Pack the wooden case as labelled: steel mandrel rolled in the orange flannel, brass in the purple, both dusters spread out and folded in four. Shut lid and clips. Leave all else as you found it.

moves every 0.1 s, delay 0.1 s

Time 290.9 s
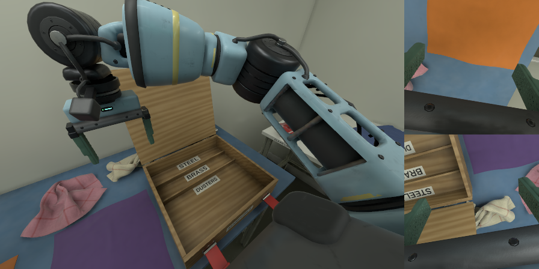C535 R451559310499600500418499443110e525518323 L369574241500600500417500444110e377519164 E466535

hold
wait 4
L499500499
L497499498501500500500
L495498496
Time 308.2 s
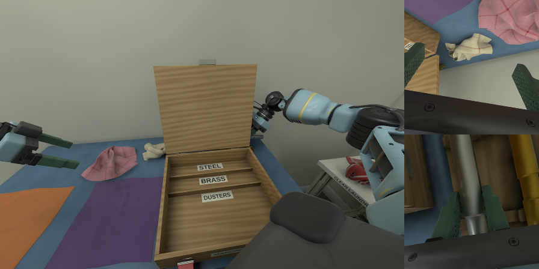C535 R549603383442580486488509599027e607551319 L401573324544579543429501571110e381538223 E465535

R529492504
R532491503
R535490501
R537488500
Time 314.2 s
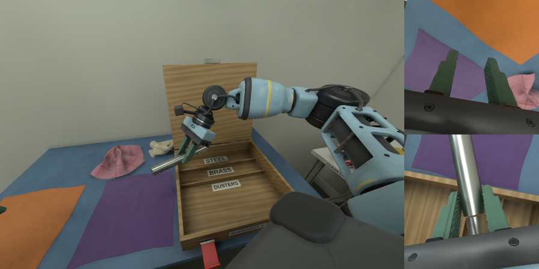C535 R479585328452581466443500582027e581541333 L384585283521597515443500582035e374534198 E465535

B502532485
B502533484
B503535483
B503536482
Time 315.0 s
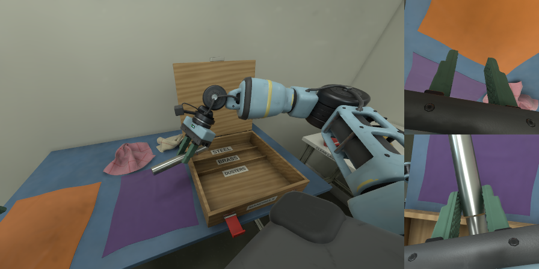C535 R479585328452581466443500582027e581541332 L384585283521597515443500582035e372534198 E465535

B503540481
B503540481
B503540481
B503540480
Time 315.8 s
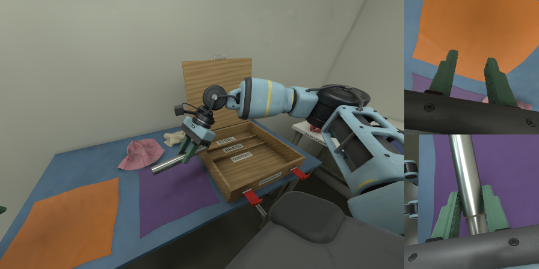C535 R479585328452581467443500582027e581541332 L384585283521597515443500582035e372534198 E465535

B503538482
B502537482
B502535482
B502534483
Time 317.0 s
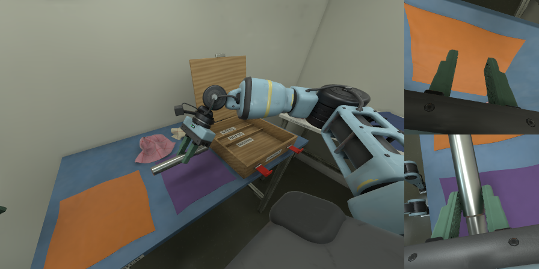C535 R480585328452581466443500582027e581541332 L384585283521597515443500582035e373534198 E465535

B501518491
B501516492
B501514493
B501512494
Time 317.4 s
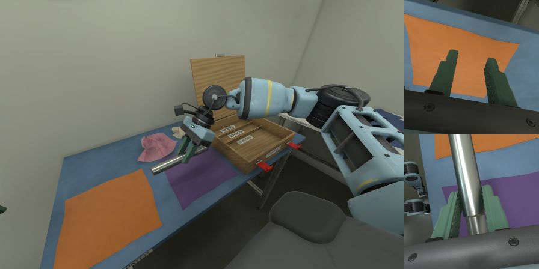C535 R479585328452581467443500582027e581541332 L384585284521597515443500582035e372534198 E465535

B501510496
B500507497
B500504498
hold
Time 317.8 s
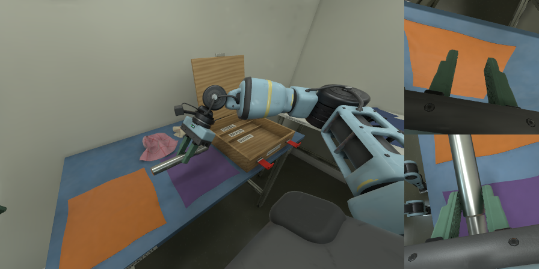C535 R480585328452581467443500582027e581541332 L385585284521597515443500582035e373534198 E465535

hold
hold
hold
hold
E514502
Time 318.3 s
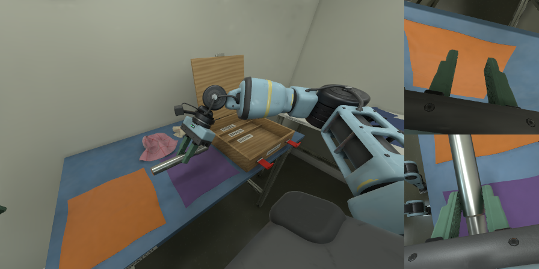C535 R479585328452581466443500582027e581541332 L384585284521597515443500582035e372534198 E465535

E541507
E575513
E602518
E616520
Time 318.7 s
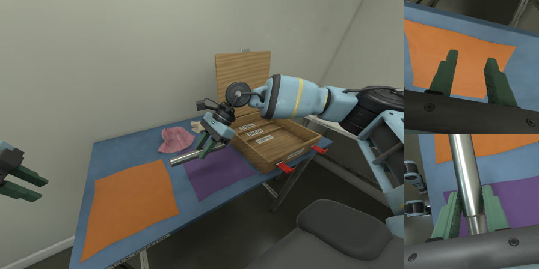C537 R499584330446581476460500592027e599540314 L397584304524597511459500591035e369533223 E476537

E611519
E588515
E554509
hold
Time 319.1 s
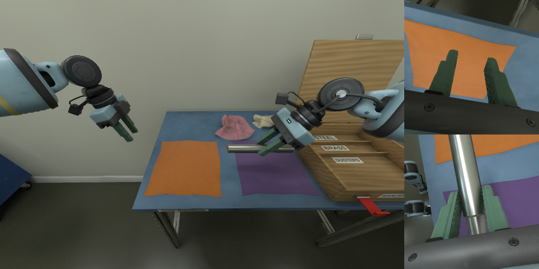C542 R543582319441581502503500600027e626538261 L440582340526597499503500600035e379531279 E502541

hold
hold
hold
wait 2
R491499505 L501500502
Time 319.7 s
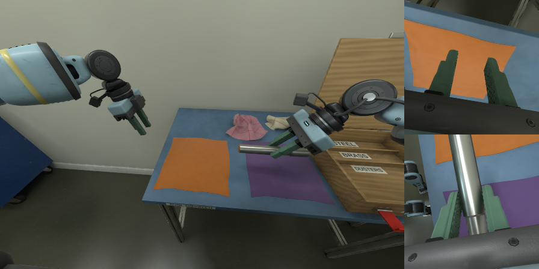C542 R548582316441581505509500600027e628538254 L446582343526597498509500600035e382531285 E505542

R481500510 L502500504
R470501516 L503501506
R462502521 L504502508500500501500
R457504524e468496535 L506502509
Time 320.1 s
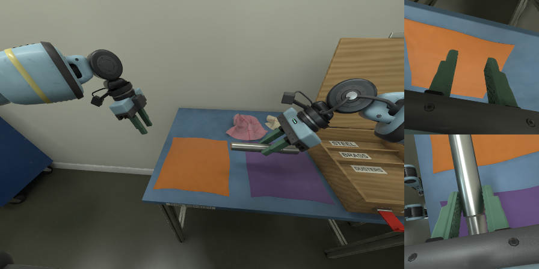C542 R538583321441581505509500600027e620538264 L447582345526597498509500600035e384531287 E505542

R455506524e465496534 L507502510
R456507523 L507503510
R459508522501501500500 L507504510500501501500
R463508521 L507504511
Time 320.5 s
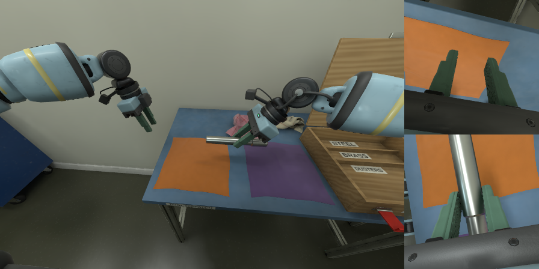C542 R521586330441581505509501600027e608537275 L450583349525597497509500600035e388532290 E505542

R466509519 L508504511501500501500
R469510517 L508504510
R472511515 L508504510500500501500
R476511512 L508505510
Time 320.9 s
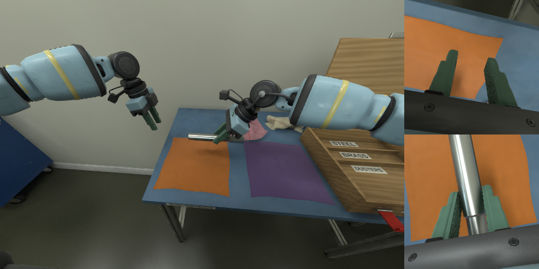C542 R506590339441581505510500600027e594540284 L453585353524597498510500600035e394533293 E505542

R480512510 L509506510
R483513508e480504508 L509506510501500501500
R485514507e483505506 L510506510
R487516506 L510508509
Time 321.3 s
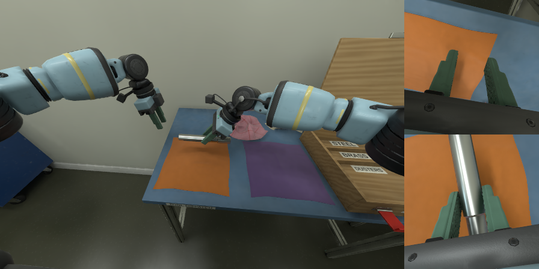C542 R496597344441581505510500600027e584543289 L457588358522597498510500600035e400534297 E505542

R488519505 L509510509
R490517504 L509508509500500501500
R494517502 L508508508
R497513501 L507507506
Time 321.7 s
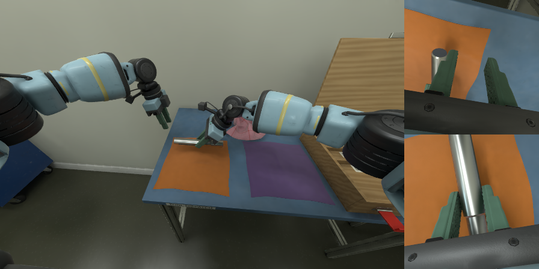C542 R491605346441581506510500600027e577548291 L461591362522598498510500600035e406536299 E505542

R499509500 L505504504
R500503500 L503502502
hold
R500498500
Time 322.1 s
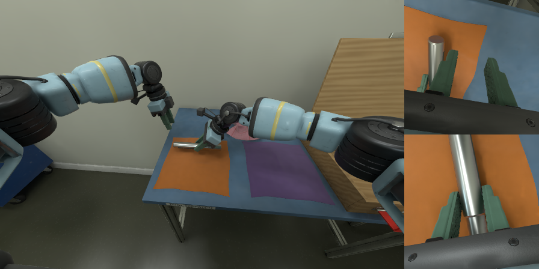C542 R490609347441581506510500600027e576551291 L463593364521598498510500600035e410538301 E505542

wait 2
R500499499
R501501499
R502503500
R502504500
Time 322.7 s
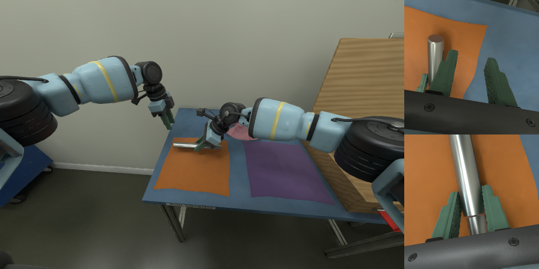C542 R490610347441581506510500600027e576551291 L463593364521598498510500600035e410538301 E505542

R501504499
R501504499
R501503499
R501501500
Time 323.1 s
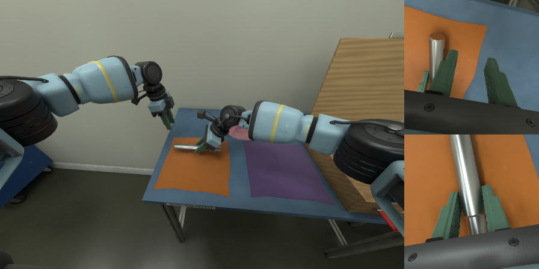C542 R490612346441581506510500600027e576553291 L463593364521598498510500600035e410538301 E505542

hold
hold
hold
R500501500
R501502500
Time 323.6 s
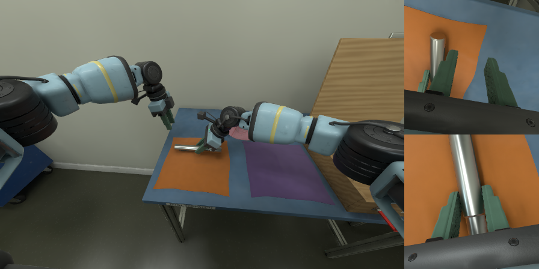C542 R490613346441581506510500600027e576553291 L463593364521598498510500600035e410538301 E505542

R501501499
hold
R500499500
hold
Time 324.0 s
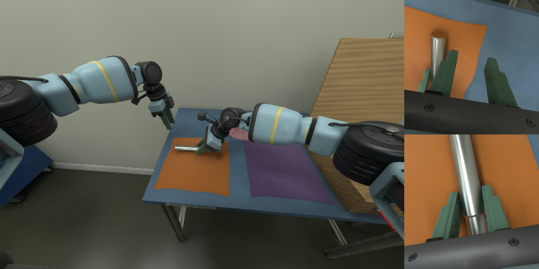C542 R491614346441581506510500600027e576553291 L463593364521598498510500600035e410538301 E505542

R500499500500500500500
R500500499
R500502499
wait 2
R500501500
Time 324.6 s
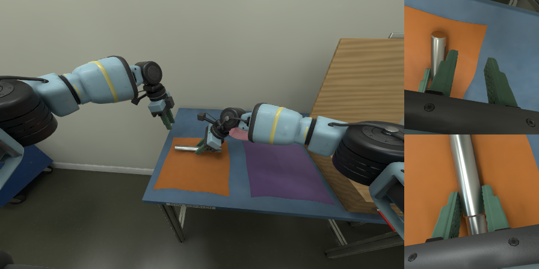C542 R491614347442581506510500599027e576554291 L463593364521598498510500600035e410538301 E505542

R500501500500500500510
R500501500500500500506
hold
hold
R500500500500500500507
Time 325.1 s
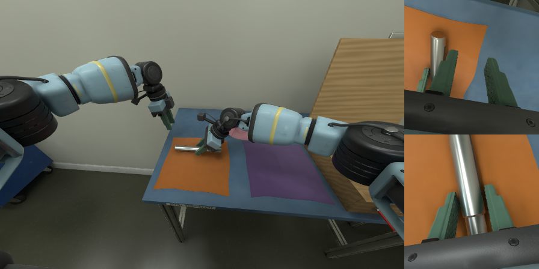C542 R491614347442581506510500600033e576554291 L463593364521598498510500600035e410538301 E505542

hold
hold
hold
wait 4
R501495500
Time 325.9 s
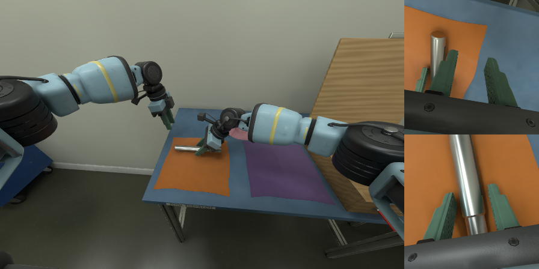C542 R491614347442581506510500600040e576554291 L463593364521598498510500600035e410538301 E505542

R502489499
R505484499
R507482500
R509485500500500498500 L500500500500500501500
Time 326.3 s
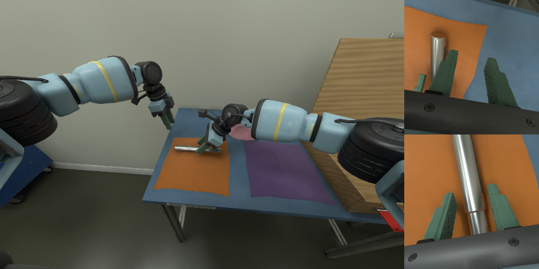C542 R493608346442581506510500599040e579550291 L463593364521598498510500600035e410538301 E505542

R511490500499500495500 L500501500501500502500e503494501
R515496504499500490500 L502503500501501504500e506496501
R520501507498500485496 L505506499501501505497
R524502512498500482500 L508511499500500506500
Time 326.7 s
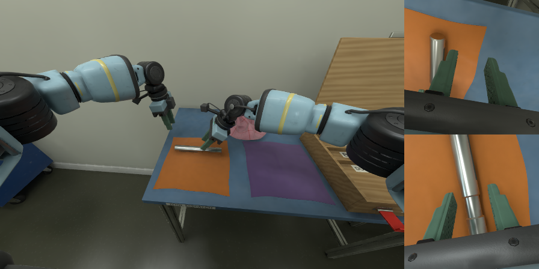C542 R499606347454588505510500600036e577544291 L464594364516599499511500599032e412536301 E505542

R525501516498500482500 L509513500500499506500
R526503517498500482500 L511516499500500506500
R525502517499500482495 L511517499501500506500
R521502515499500482500 L509518499501500506500
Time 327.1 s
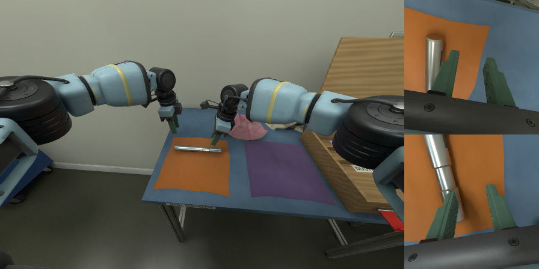C542 R509607354476597502510500600031e569542292 L468600364508600499510500599032e417538302 E505542

R517503512499500482500 L507518500501500505500e514504502
R510504508499500486500 L504517500501500504500
R505505504499500491500 L501515501500500503500
R502509502 L500514500
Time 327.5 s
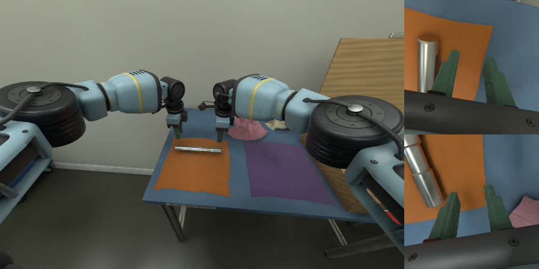C542 R515609359499600500510500600031e554543293 L471609364501600500510500600032e424542304 E505542

R500510502 L500512500
R500509501 L500509500
R500507500 L500507500
R500504500 L500504500
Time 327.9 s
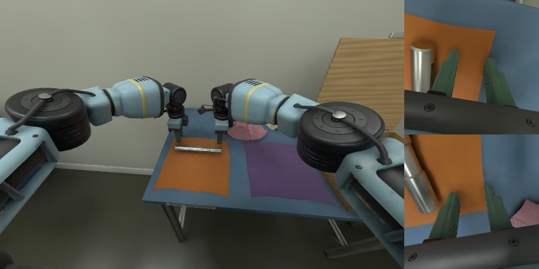C542 R515613359500600500510500600031e552545293 L471613364500600500510500600032e424544304 E505542

hold
hold
R500501500 L500501500
R500502500 L500502500
R500504500 L500504500
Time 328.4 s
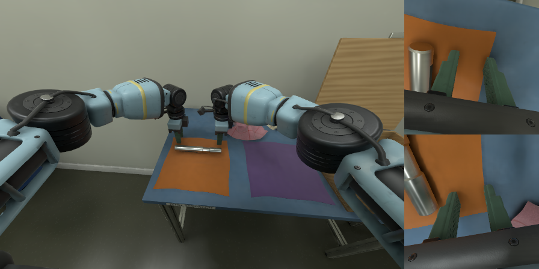C542 R515614359500600500510500600031e552546293 L471614364500600500510500600032e425544304 E505542

R500505500 L500505500
R500507500 L500506500
R500506500 L500506500
R500505500 L500506500500500500497
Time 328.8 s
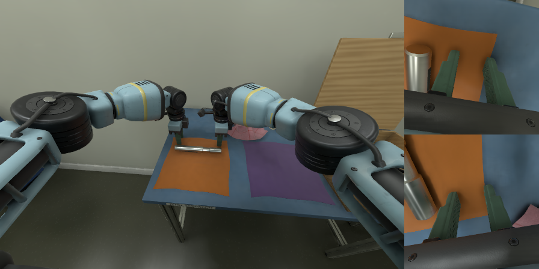C542 R515616359500600500510500600031e552547293 L471615364500600500510500600031e425546304 E505542

R500503501
L500506499
R500501501500500500497
R500501501500500500509
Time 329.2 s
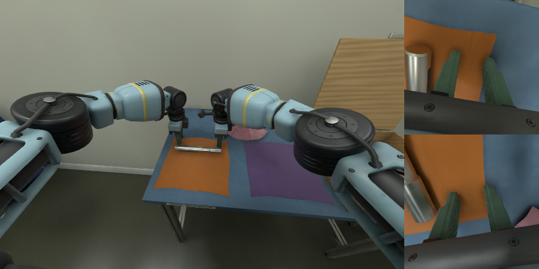C542 R515617359500600500510500600031e552548293 L471615364501600501510499600029e425546304 E505542

hold
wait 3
L500504499
R500502500500500500490 L500502499499500500490
R500502499500500500490 L500502498500500500490
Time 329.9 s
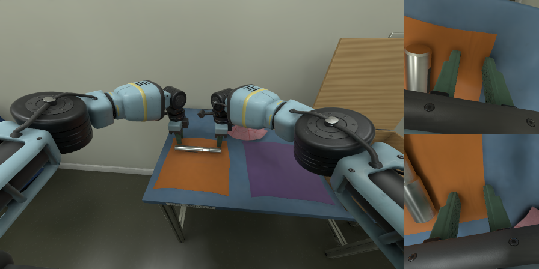C542 R515617359500600500510500600030e552548293 L471615364500600500510500600029e424546304 E505542

R500502498500500500490 L499502496500500500490
R500502497 L499501496499500500492
R500502496500500499493 L499501496499500500492
R500502496 L500502496500500500496
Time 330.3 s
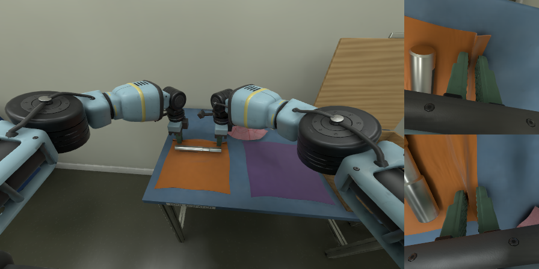C542 R515617358500600500510500600007e553547293 L471615363501600500510500600007e423545304 E505542

R500502496500500500495 L499502496
R500502497 L499501496500500500495
R500502498
hold
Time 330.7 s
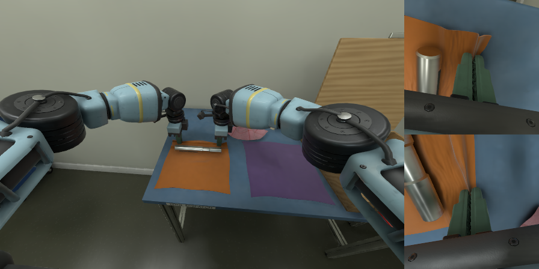C542 R515617357500600501510499600002e555546293 L470615361501600501510499600002e421545304 E505542

R500502499
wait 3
R500500499 L500499500
R500497499 L500497499
R500493499 L500493498e498493499
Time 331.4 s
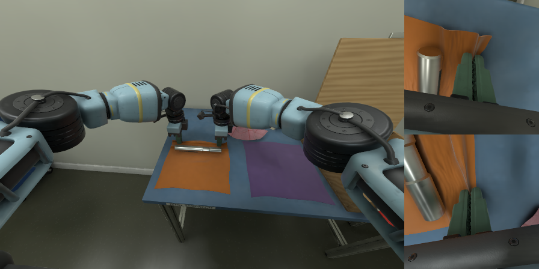C542 R515617356500600500509500600002e556546293 L470615361500600500510500600002e421544304 E505542

R500490498502501500500 L500490497501500500500e497489499
R500488496505501499500e512481498 L500487496505500500500
R500487494507500499500e516475496 L499486494508500500500
R499486492509500499500e519474495 L499485492510500499500
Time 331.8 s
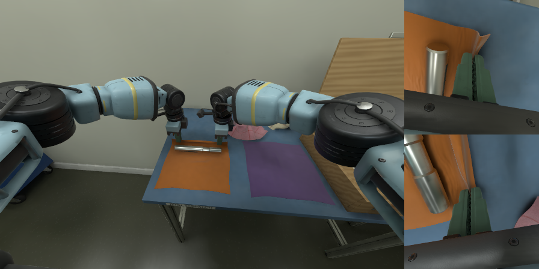C542 R515612355501600505510495599002e559541293 L470611359500600505510495599002e418540303 E505542

R499489490511500499500 L499489489510500499500
R499490489512500499500 L499490488511500499500
R499491488512500499500 L499492487512500499500
R499496487511500499500 L498496487512500499500
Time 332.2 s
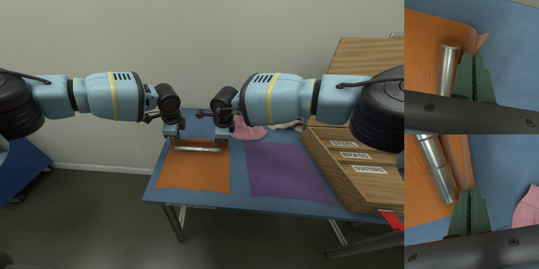C542 R514607350502598522510478597002e567530290 L470605354502598522509478597002e409533300 E505542

R499499487511500499500 L498498487511500498500
R499500487511499498500 L499500487511501499500
R499501488511500498500 L499501488511501499500
R499502489510500499500 L499502489510500499500
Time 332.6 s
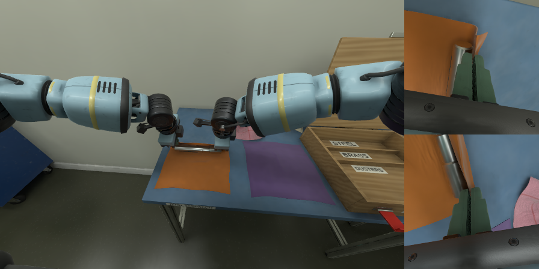C542 R514606344504592538509462592002e570522288 L469605349504592538510461592002e402529296 E505542

R499502490509500499500e502497499 L499502490509500499500e496497497
R499503491508500499500e504503501 L499502492508500499500e497496497
R499504493507500500500e503504501 L499503493507500499500
R499504493506500500500e501503501 L499505493505500500500
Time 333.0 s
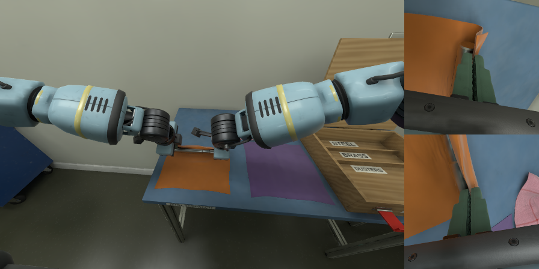C542 R513608340505586551509449585002e571520287 L469606344506586551509449585002e399528295 E505542

R499503494505500499500e499499500 L499504493505500500500
R500503495504500499500 L500503494504500500500
R500504495 L500503495503500500500
R500502496502500500500 L500502497
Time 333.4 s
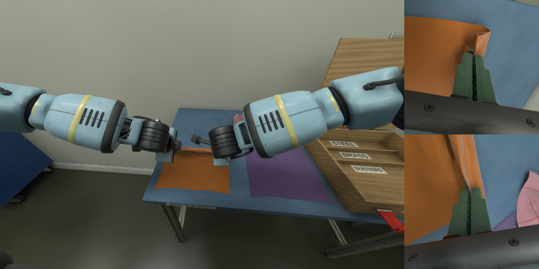C542 R513609338506583556508444582002e570521287 L468608342506583556508444582002e398529295 E505542

R500502498 L500502498501500500500
R500501499
hold
hold
hold
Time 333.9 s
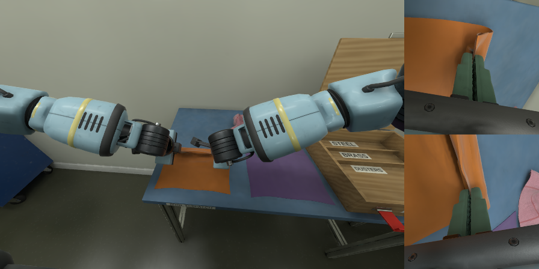C542 R513610337506582557508443582002e570521287 L468608341506582557508443582002e398530295 E505542

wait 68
R500500500501500500500 L500500499502500499500
R500501499502500500500 L500501499
R499502499503500499500 L499502498503500500500
R499502498504500499500 L499502498504500500500
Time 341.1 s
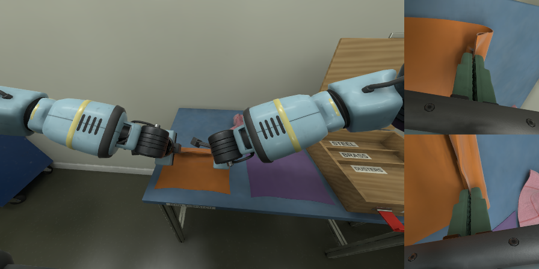C542 R513610336506581558508442581002e570521287 L468608341506581558508442581002e398530295 E505542

R500502498505500499500 L499502498505500500500
R500502498505500499500 L500502498505500500500
R500502498505500499500 L500502498505500499500
R500502497505500500500 L500502498505500499500
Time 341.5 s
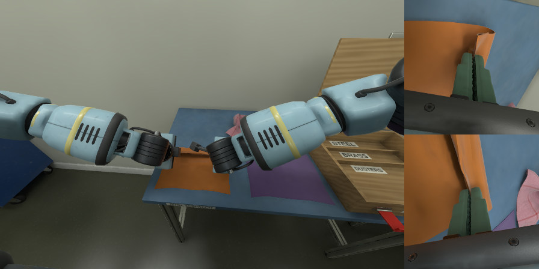C542 R513611336507577563508436577002e568522288 L468609340506577563508436577002e397532295 E505542

R500502497505500500500 L500502497505500500500
R500502498505500500500 L500502497505500500500
R499501498504500500500
R500501499 L500501499502500500500
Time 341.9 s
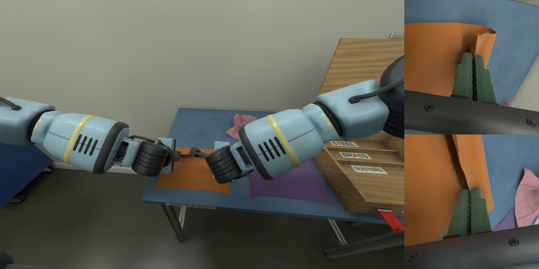C542 R513612335507572569507431572002e567523288 L468610339507572569507431572002e397534295 E505542

R500501500501500499500
hold
hold
hold
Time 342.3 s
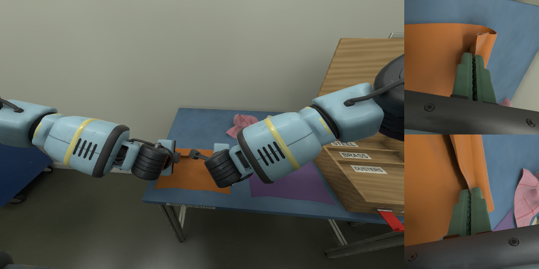C542 R513612334507571570507429570002e567524289 L468610339507571570507429571002e397535296 E505542

hold
R500500499500500500510 L500500500501500500510
R500501499500500500513 L499501499500500500513
R500502499 L499502498
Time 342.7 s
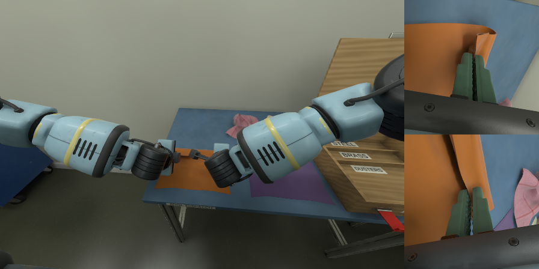C542 R513612334508571570507429570011e567524289 L468610339507571571507429570004e397535296 E505542

R500502498 L500502498
R500499497 L500500497
R499496496 L500497496
R499494494 L500493494
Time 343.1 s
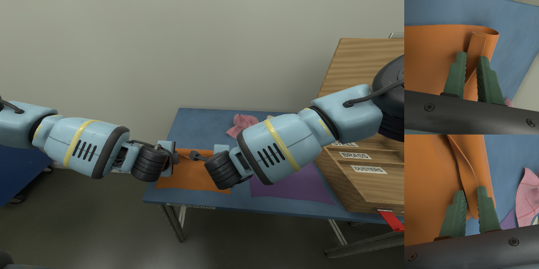C542 R513612333508571570507429570015e567524289 L468611338507571570507430571015e397535295 E505542

R499493492 L499492492
R499490490e499489496 L499490491
R499489489 L499489489e499490497
R499489489 L499489489
